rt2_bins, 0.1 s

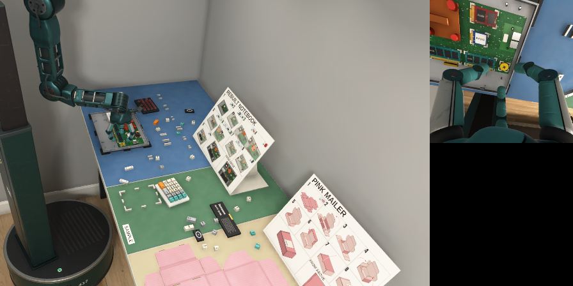R 296 -122 60, 1 1 -100, -53 -85 -1, 54, tips 0 -35 153, 31 18 153, -30 18 153. Base. Camera -370 -1361 1139, 57 56 -61, 76 -63 14

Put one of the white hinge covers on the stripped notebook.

0 123 110 128 129 128 111 161 128 128 128 128 128 128 128 128 128 128 128 128
